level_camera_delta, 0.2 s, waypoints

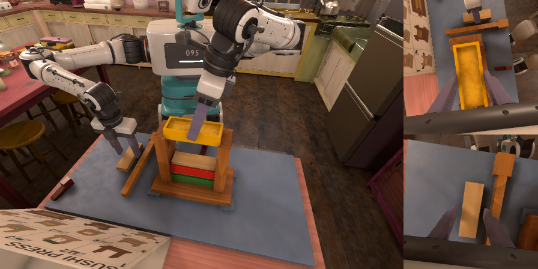R -261 536 500, 2 99 14, 98 0 -20, 59. L -11 325 393, -27 96 5, 19 0 98, 58. Base. Camera 582, 1 67 75, 100 -2 0

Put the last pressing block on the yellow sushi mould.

R500507500500502500500 L501531500500500500488 B500500500
